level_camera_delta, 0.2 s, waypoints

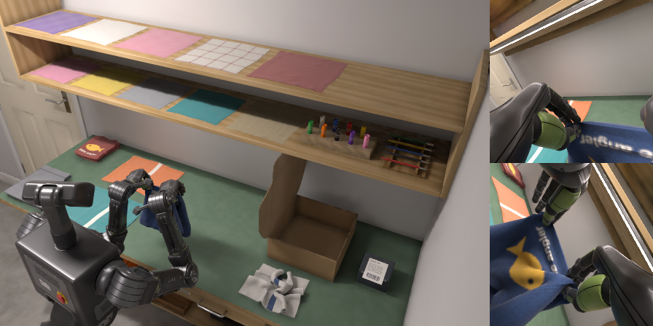R -270 1065 1260, 31 84 44, -26 -37 89, 1, tips 17 42 123, 21 58 126, 4 58 125, -13 53 122, -28 55 109. L -385 1061 1335, 32 84 45, 16 42 -90, 0, tips 15 -39 123, 21 -53 126, 4 -53 126, -13 -47 122, -28 -49 109. Base. Camera 1384, 0 58 82, 100 0 0

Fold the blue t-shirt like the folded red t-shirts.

R501501501500500500499t500512495i499490497m500496498r500499500l500499500 L500500501500500500500t501485495i499509496m500506497r500499500l500500500 B492461532
